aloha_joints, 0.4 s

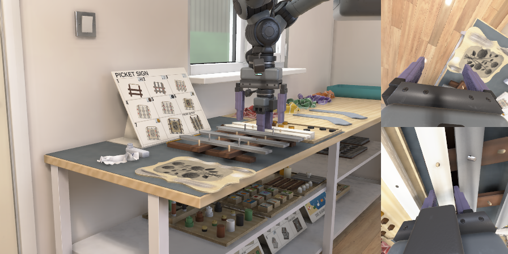R joints 67 50 -115 112 -53 -28 -9, 303 -250 46, -1 0 -100, 43 90 -1, 46. L joints 93 68 -125 135 -65 -21 51, 278 305 182, 0 0 -100, 98 -18 0, 94. Torso joints 593. Base. Camera 195 1368 354, 24 -95 -19, -97 -24 0
[1.630, 1.188, -2.179, 2.350, -1.142, -0.360, 0.899, 1.00, 1.162, 0.876, -2.013, 1.951, -0.933, -0.495, -0.159, 0.49, 0.593, 0.000, 0.000, 0.000]

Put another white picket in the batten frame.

[1.629, 1.187, -2.179, 2.350, -1.141, -0.361, 0.900, 1.00, 1.217, 0.931, -1.989, 2.046, -1.015, -0.483, -0.108, 0.57, 0.593, 0.000, 0.000, 0.000]
